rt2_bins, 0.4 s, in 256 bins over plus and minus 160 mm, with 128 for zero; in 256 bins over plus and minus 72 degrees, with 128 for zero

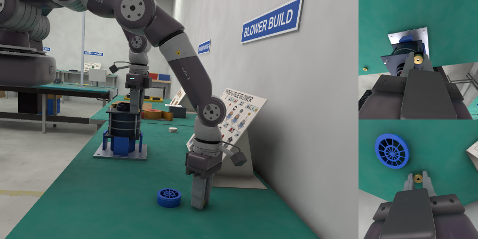R 494 -422 17, -1 0 -100, 81 59 -1, 24. L 413 -40 173, 0 0 -100, -60 -80 0, 23. Base. Camera 188 -964 326, 38 91 -18, 92 -37 9

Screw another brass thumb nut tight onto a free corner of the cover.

0 128 128 128 128 128 128 255 128 128 128 128 128 98 255 128 128 128
